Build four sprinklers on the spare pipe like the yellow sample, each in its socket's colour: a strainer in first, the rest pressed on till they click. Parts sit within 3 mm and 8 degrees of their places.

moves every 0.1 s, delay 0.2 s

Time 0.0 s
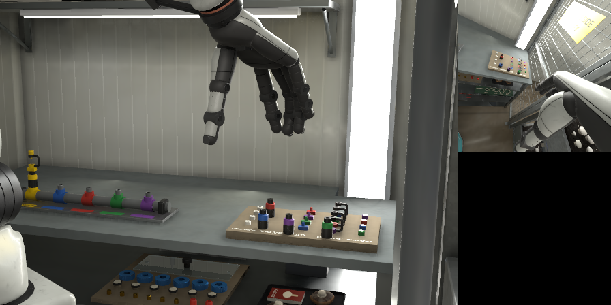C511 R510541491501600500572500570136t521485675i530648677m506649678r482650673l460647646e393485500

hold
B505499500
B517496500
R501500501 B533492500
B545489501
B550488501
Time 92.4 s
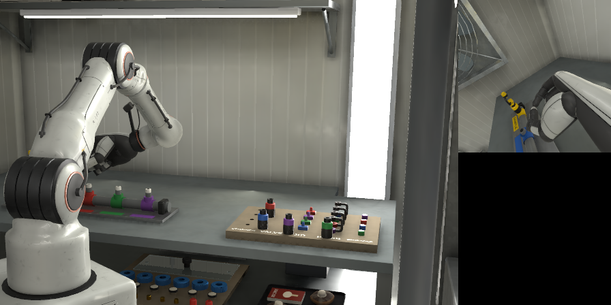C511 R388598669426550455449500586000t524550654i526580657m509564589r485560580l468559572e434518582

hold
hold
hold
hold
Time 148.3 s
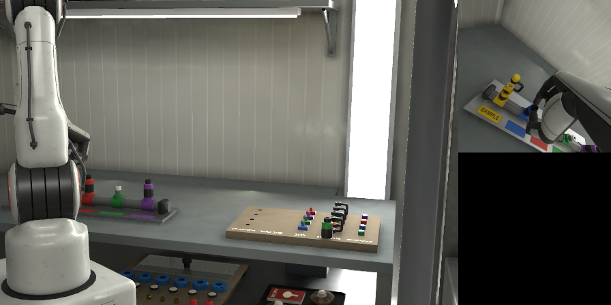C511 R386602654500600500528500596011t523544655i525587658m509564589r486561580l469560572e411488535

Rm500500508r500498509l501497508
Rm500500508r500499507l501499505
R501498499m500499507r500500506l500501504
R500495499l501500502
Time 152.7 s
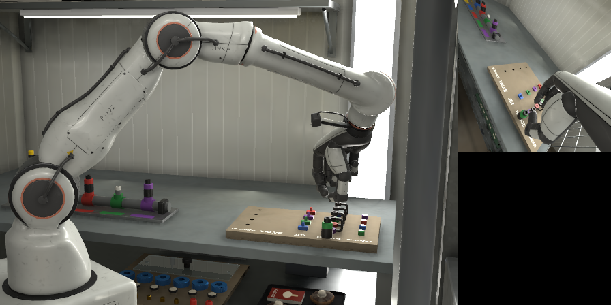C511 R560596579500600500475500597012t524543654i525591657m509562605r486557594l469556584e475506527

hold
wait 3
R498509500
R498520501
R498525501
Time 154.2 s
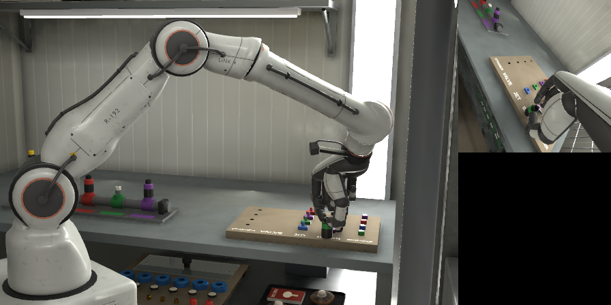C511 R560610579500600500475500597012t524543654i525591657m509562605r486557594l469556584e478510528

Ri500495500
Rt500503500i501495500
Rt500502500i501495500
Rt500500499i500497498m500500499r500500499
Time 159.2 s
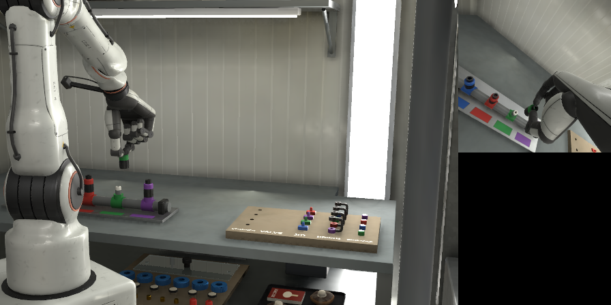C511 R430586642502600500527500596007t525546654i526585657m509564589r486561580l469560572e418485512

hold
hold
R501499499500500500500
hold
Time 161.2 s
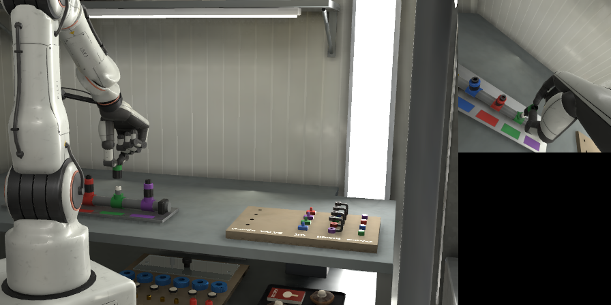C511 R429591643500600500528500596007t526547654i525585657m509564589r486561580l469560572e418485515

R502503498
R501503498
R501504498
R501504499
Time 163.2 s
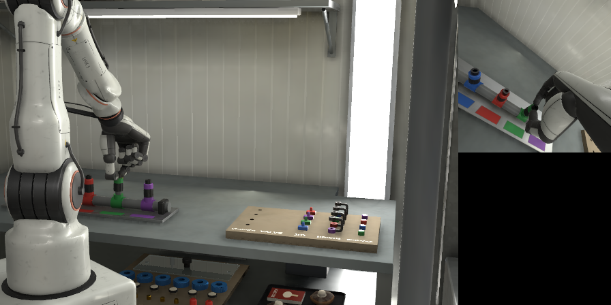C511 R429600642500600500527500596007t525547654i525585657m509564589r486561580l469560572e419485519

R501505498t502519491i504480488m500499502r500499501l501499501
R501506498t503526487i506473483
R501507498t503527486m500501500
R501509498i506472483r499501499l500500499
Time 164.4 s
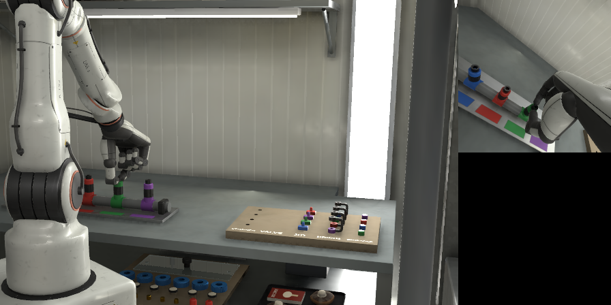C511 R429602642500600502527498596007t525546653i525585656m509564589r485561580l469559572e419485520

R500508498
R500503498
R500500499
R500500499
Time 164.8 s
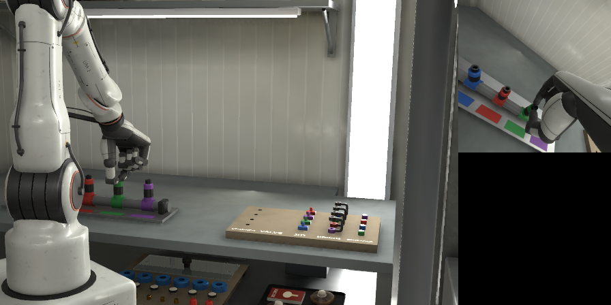C511 R429602642500600501527499596006t525547654i525585657m509564589r485561580l469559572e419485520

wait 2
Rt502515494i503486493
R500500499t500500499i500499500
Rt500499500i500501500
Rt500498500i500502500
Rt500497500i500503500
Rt500496500i499503500
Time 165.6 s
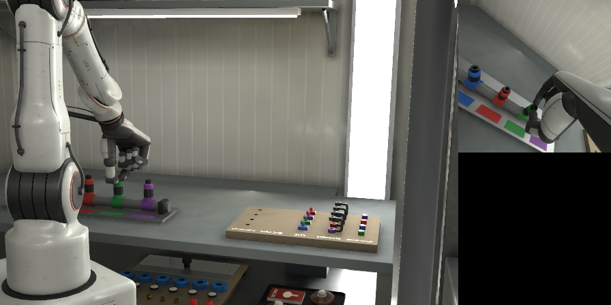C511 R429602642500600500528500596007t525546655i525585657m509564589r485561580l469559572e419485520

Ri499505500m500499502r500499502l500499502
Rt500499500m500499508r500500505
Ri500502499m500499508r500499506l501498507
Rm499500509r500499504l501499505
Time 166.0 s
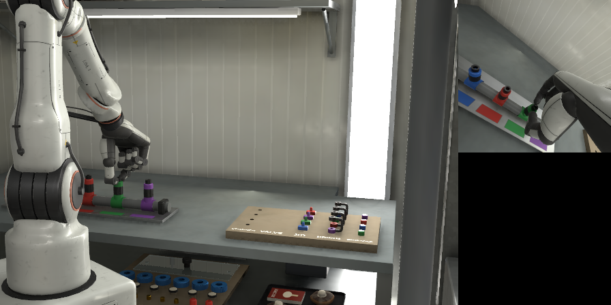C511 R429602642500600500527500596013t525542655i524590657m509563591r485560581l468558573e419485520

Rm499499508r501496506l502497505
Rr500497505l501498504
Ri500499500m500500503r500498505l501499504
Rm500501502r500500503
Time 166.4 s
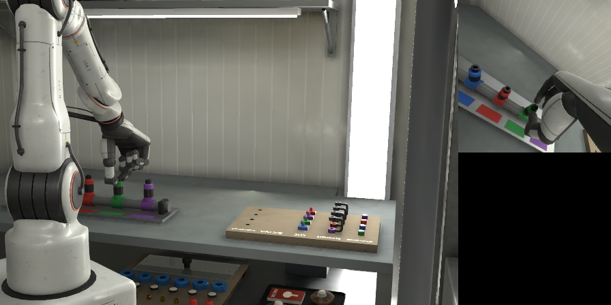C511 R429602642500600500528500596013t525542655i525591656m509561603r486557589l470555580e419485520

Rr500501502l501501502
Rm500500501
R500497499r500500501l500500501
R500493499
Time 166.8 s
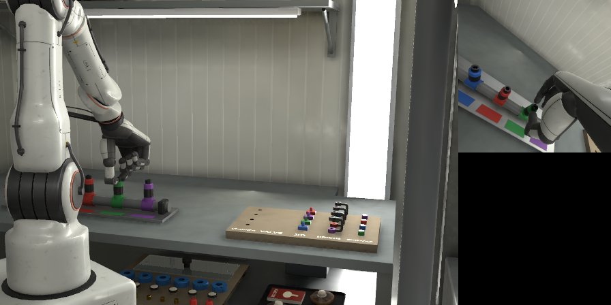C511 R429602642500600500528500596013t525542655i525591656m509562605r486557593l470555584e419485520

R501489499
R501486499
R504483497
R510482495500499500500
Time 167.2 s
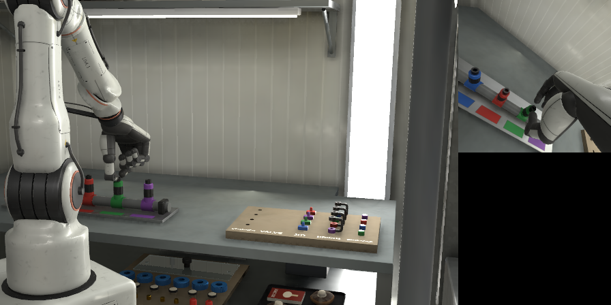C511 R429598642500600500528500596012t525542655i525591656m509562605r486557594l470555584e419485518

R520486491500497500500
R531491486500495501500
R538496482500494501500
R541499482500494500500
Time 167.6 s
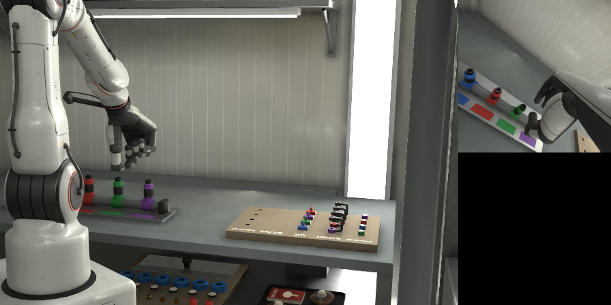C511 R438592639500600500523500597012t525542655i525591656m509562605r486557594l470555584e418485512

R541501482500493500500
R541502482500493499500
R544503481499493499500
R546504480499493499500
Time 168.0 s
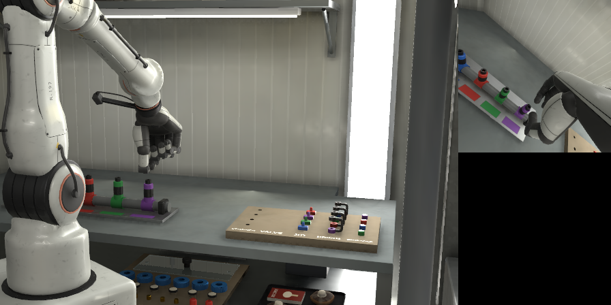C511 R456592631500600501514499599012t525542655i525591656m509562605r486557594l470555584e417485512

R551505478500492500500
R555505476500491500500
R559505475499491499500
R558505475499491499500
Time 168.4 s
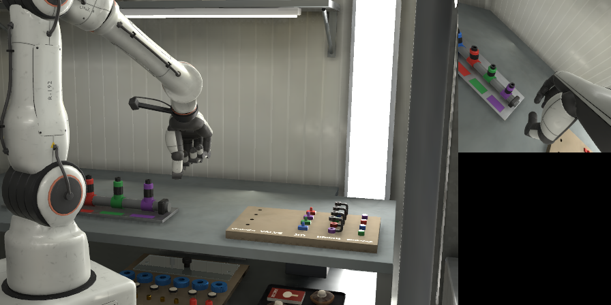C511 R478594621499600501502499600012t525542655i525591656m509562605r486557594l470555584e422485518

R558505475499491499500
R559505474499491499500
R558505474499491499500
R558505474499491499500
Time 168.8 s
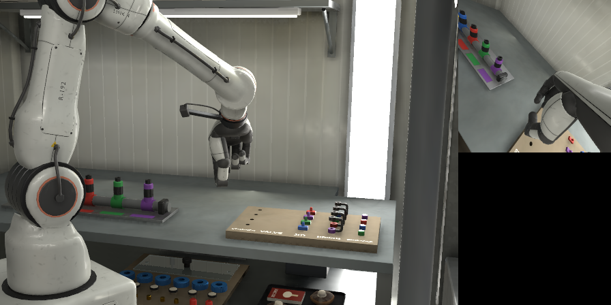C511 R504596611499600501488499599012t525542655i525591656m509562605r486557594l470555584e436488526

R558506475499491499500
R558506475499491499500
R552507477499492500500
R545507480499494500500
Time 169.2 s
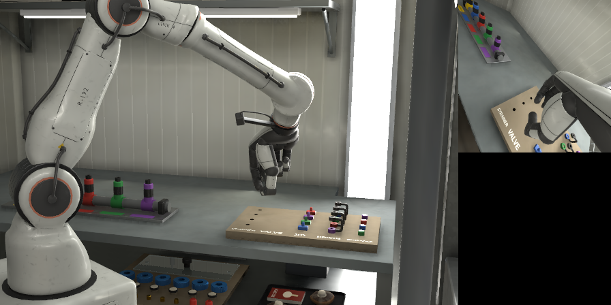C511 R530599600500600501474499597012t525542655i525591656m509562605r486557594l470555584e456495531

R535506485499496499500
R523505490
R511503495500499499500
R503500498
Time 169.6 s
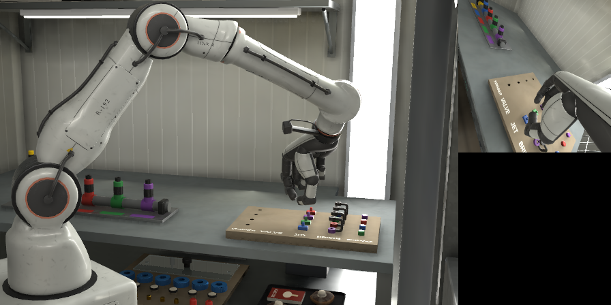C511 R546602592499600500468499595012t525542655i525591656m509562605r486557594l470555584e470503532

hold
R499499500
hold
hold
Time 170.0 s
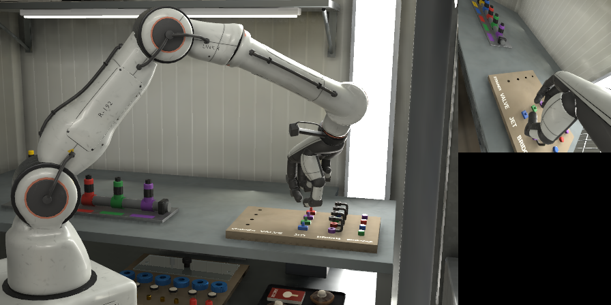C511 R547602592500600501467499594012t525542655i525591656m509562605r486557594l470555584e471504532

hold
R497499500
hold
hold
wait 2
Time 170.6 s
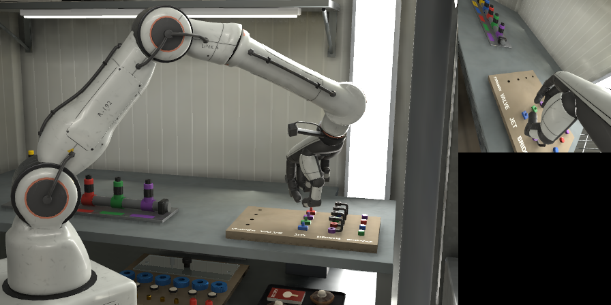C511 R547602592500600500467500594012t525542655i525591656m509562605r486557594l470555584e470504532

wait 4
R500510500
R500520500
R500526500
R500523500
R500520499
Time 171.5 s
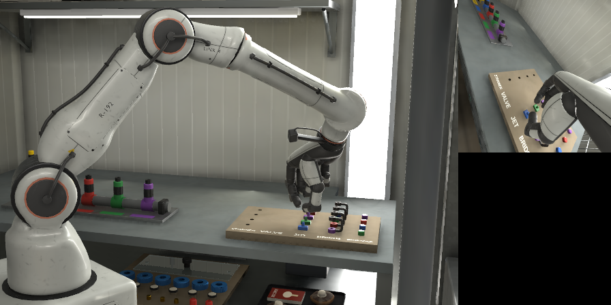C511 R547608592500600500467500594012t525542655i525591656m509562605r486557594l470555584e473506533

R499515499
R499508499
hold
hold
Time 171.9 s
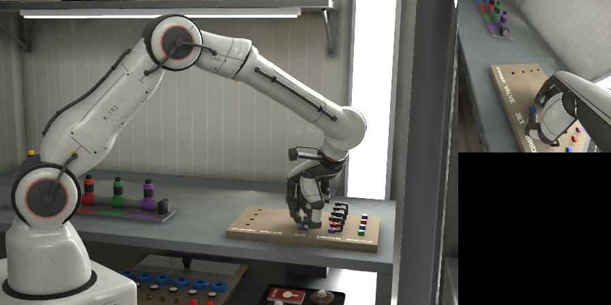C511 R547617592499600500467500594012t525542655i525591656m509562605r486557594l470555584e475508534

R499499500t500503500i500497500
Rt500505500i501495500
hold
Rt500503500i501495500
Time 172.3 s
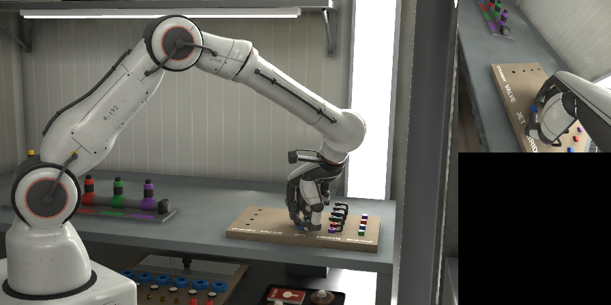C511 R547617592500600500467500594010t525544655i525589657m509561605r486557594l470555584e475508534

Rt500502500i500495500
Rt500502500i500495500
Rt500503500i500495500
Rt500504500i501495500
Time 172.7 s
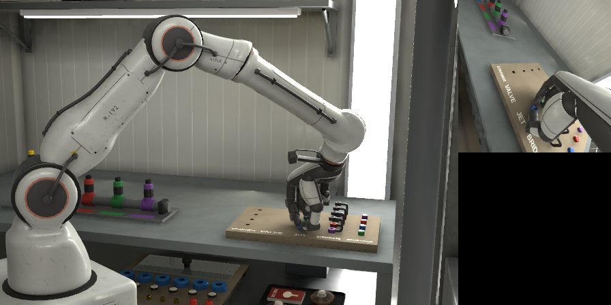C511 R547617592500600500467500594003t525548655i526583657m509561605r486557594l470555584e475508534

Rt500504500i501495500
Rt500502498i500497498m500500499r500500499l501501499
Rt501505496i501495496m500500496r500500496l501501497
Rt501508495i501492495m500500495l501501496
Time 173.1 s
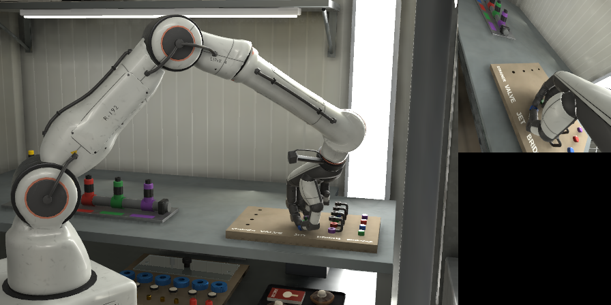C511 R547617592500600500467500594000t524550656i526580658m509561605r486557594l470555584e475508534

Rm500500495r500500496l501501496
Rt501510496m500500495r500500496l501501496
Rm500500496r500500496
Rm500500496r500501496l500501497
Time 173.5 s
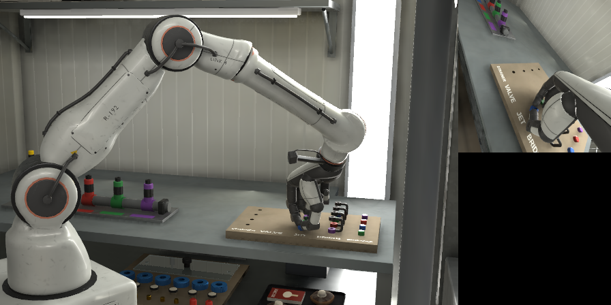C511 R547617592500600500467500594000t524549654i526579656m509562599r486557589l470557580e475508534

Ri502491496m500500496r500501496l500501497
Rm500500496r500501496l500501497
R500497500m500500496r499501496l500501497
R500495499
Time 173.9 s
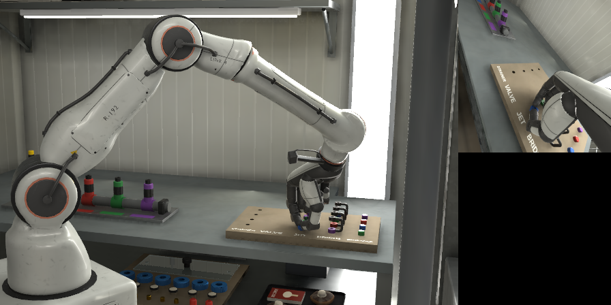C511 R547617592500600500467500594000t524550655i526580657m509562594r486558584l470558575e475508534

R499492499m500502498r499502498l500501498
R498489500
R494485502
R487482504500501500500t502509496m500501499r500502499
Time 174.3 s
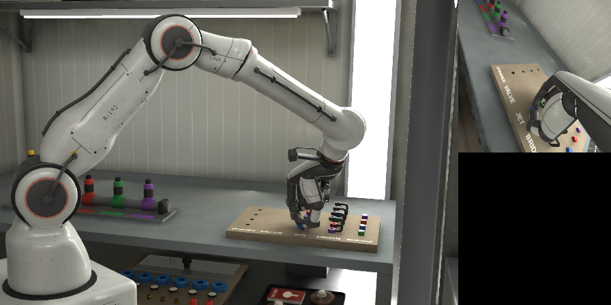C511 R547615592500600500467500594000t524550655i527579657m509563590r486559580l469559573e474507533

R474481509499503500500
R461482514499505500500
R451484519500506500500
R445487521500506500500
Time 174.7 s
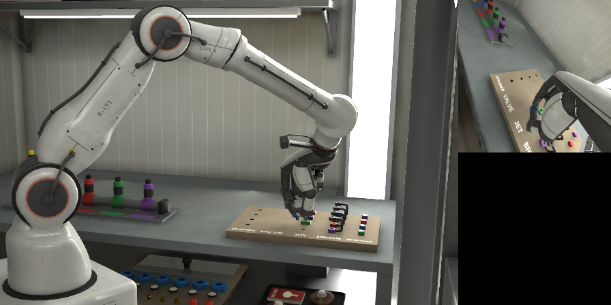C511 R539608596500600500470500595001t524550655i527579657m509564589r486561579l469560572e463499532

R443489521500507500500
R443489521501507500500
R443489521501506501500
R443490521500506501500
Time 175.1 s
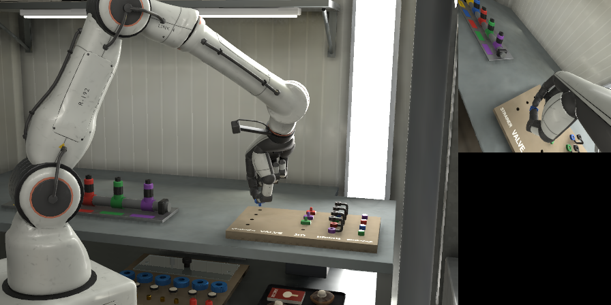C511 R515602605501600499480501598001t524550655i527579657m509564589r486561579l469560572e443490529

R444490521500507500500
R444489521501507500500
R444489521501506501500
R444490520501506501500
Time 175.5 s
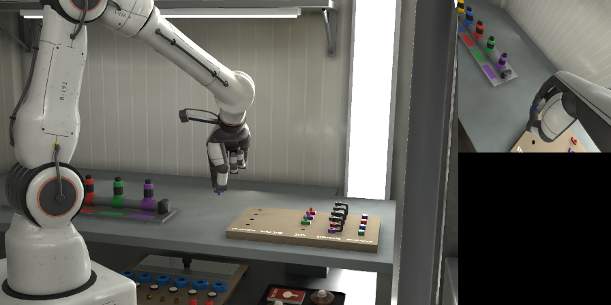C511 R490598615501600499491501600001t524550655i527579657m509564589r486561579l469560572e426486522

R444490521501507501500
R444489521501507501500
R447490520501506500500
R450491518501506500500
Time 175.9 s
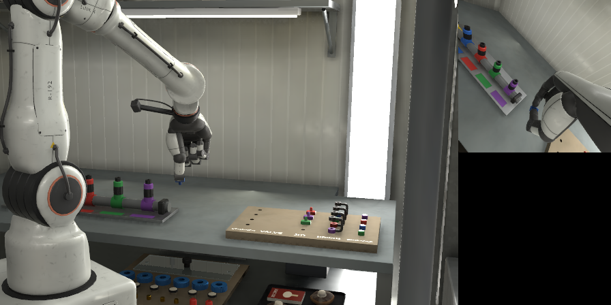C511 R465594624501600499502501600001t524550655i527579657m509564589r486561579l469560572e417485513

R452490518501506501500
R453491518500506502500
R453491518500506501500
R454491518501506501500
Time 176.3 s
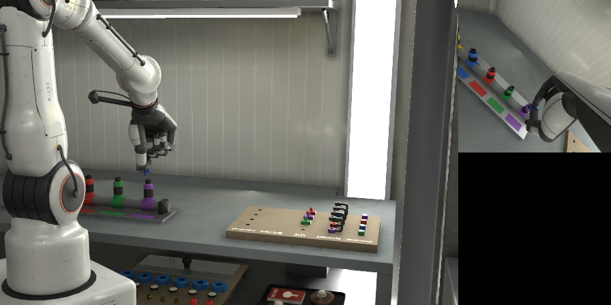C511 R443590633501600500511500599001t524550655i527579657m509564589r486561579l469560572e417485508

R454491518501506501500
R450491519501506501500
R446491520501506501500
R445493521500507501500t503510496
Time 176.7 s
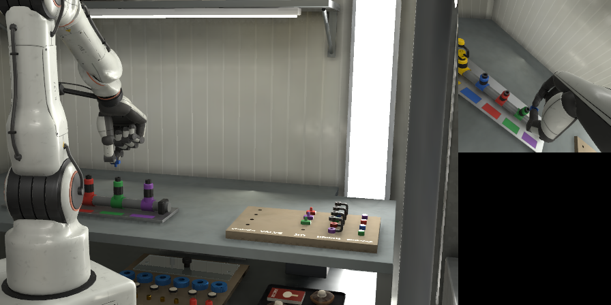C511 R422586641501600500520500598001t524550655i527579657m509564589r486561579l469560572e419485512

R445496521500507501500
R452502519501505501500
R461508515501504501500
R473511510
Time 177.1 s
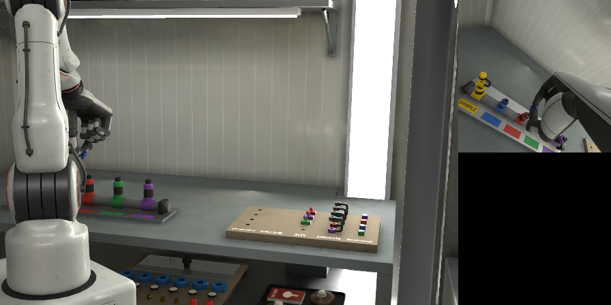C511 R398584651501600500529500596001t525550655i527579657m509564589r486561579l469560572e416486524

R482511506500501501500
R492506503501501501500
hold
hold
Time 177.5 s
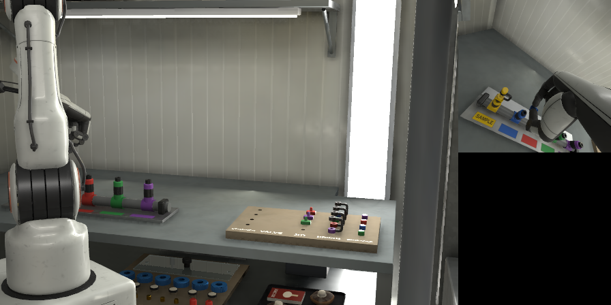C511 R386589655501600499533500594001t525550655i527579657m509564589r486561579l469560572e412487531

hold
hold
R502499499
R503499498
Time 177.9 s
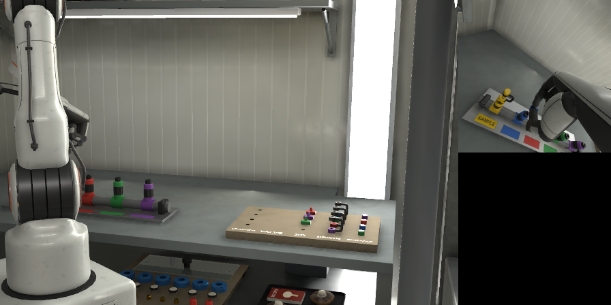C511 R386589655500600500533500594001t525550655i527579657m509564589r486561579l469560572e413487531

hold
hold
hold
hold
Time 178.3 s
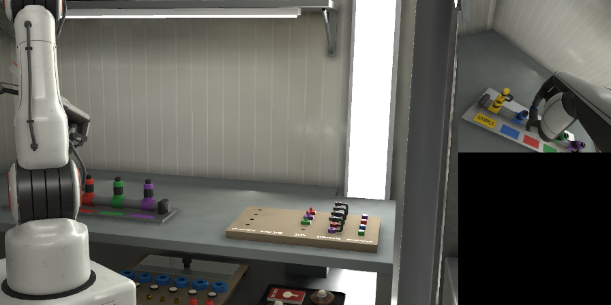C511 R387589655500600500533500594001t525550655i527579657m509564589r486561579l469560572e413487531

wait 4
R500500499
R499502499500499500500
R499503499
R499503499
R499503499500499500500
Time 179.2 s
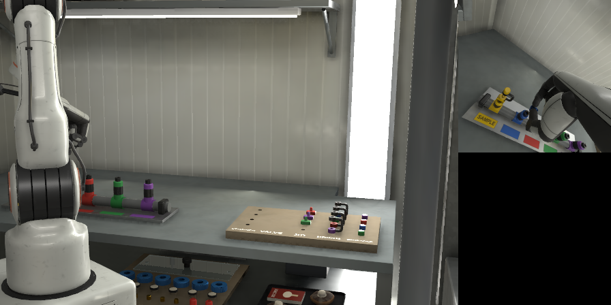C511 R386590655500600500532500595001t525550655i527579657m509564589r486561579l469560572e413487531

R499503500
R499503500
R500503499
R500504499
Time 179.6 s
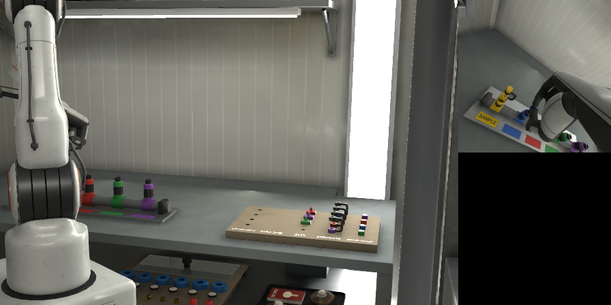C511 R386592655500600500531500595001t525550655i527579657m509564589r486561579l469560572e412487532

R501504499
R501505499
R501505499
R500505499
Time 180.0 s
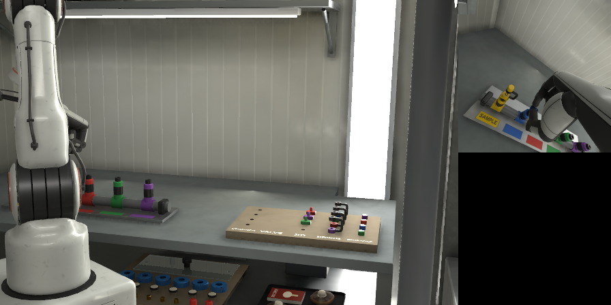C511 R386594655500600500531500595001t525550655i527579657m509564589r486561579l469560572e412487533

R500505499
R501504499
R501503499
R501502499
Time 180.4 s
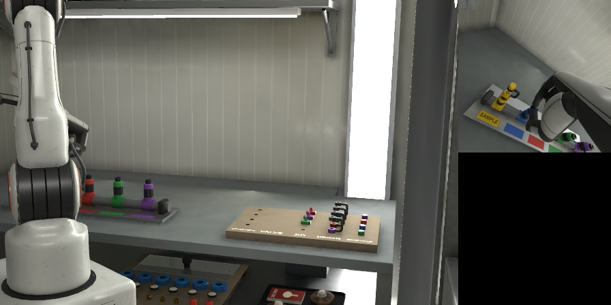C511 R386596655500600500531500595001t526550655i527579657m509564589r486561579l469560572e412487534

R501502499
hold
hold
R501503499
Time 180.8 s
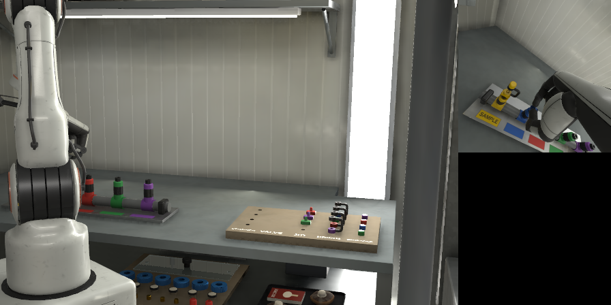C511 R386597655500600500531500595001t526550655i527579657m509564589r486561579l469560572e412487534

R501504499t502517492i502486492m500499502r500500501l501499501
R501506498t504525486i504478486l501499502
R501508498t504528484i505475484m500500501l500500501
R501510498m500500499
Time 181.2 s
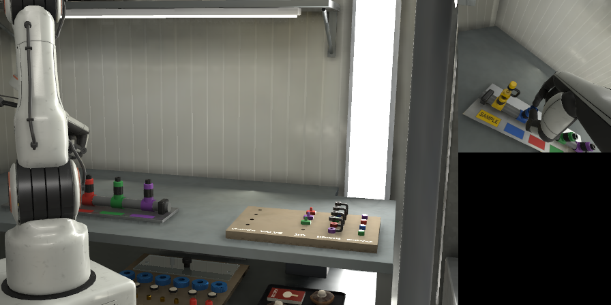C511 R386597655500600501531499595000t525550655i526579657m509563590r486561580l469559573e411487534

R501512497r499500499l500500499
R501515497t503528485i506474483m500500499
R501516497
R502517497
